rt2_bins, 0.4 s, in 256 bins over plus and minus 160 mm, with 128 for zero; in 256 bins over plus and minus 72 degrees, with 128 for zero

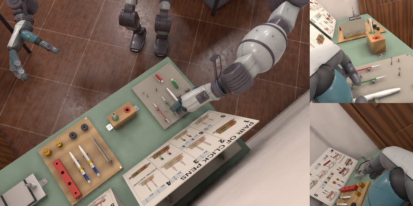R 761 -261 963, 53 81 -26, 84 -55 1, 119, tips 21 -14 152, 30 130 154, 6 130 155. L 772 265 833, -14 -36 -92, -78 62 -12, 12, tips 24 -36 133, 26 -81 135, 9 -54 93. Base. Camera 1156 226 1838, -34 -5 -94, -17 99 0

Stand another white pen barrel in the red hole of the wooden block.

0 128 128 128 128 128 128 0 128 128 128 128 128 128 128 128 128 127 127 129 128 128 128 229 128 128 128 128 128 128 128 128 128 128 128 128
